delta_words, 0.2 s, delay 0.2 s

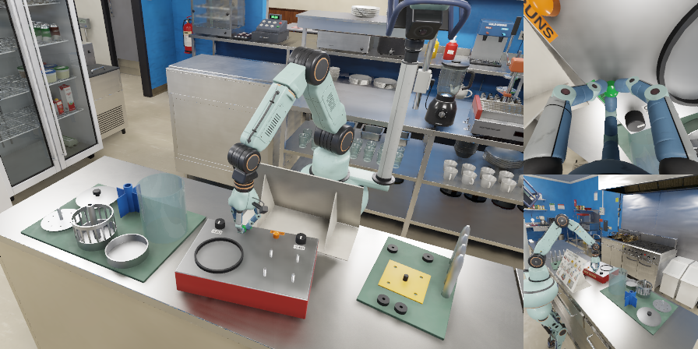R -36 751 947, 0 100 0, -97 0 -24, 13, tips 0 -13 145, 13 7 145, -13 8 145. Base. Camera 852, 2 50 86, 100 -3 0

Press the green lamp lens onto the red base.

R left 1 down 16 tipaway 0 open 13t500528482i466481471m534480471 B500500500
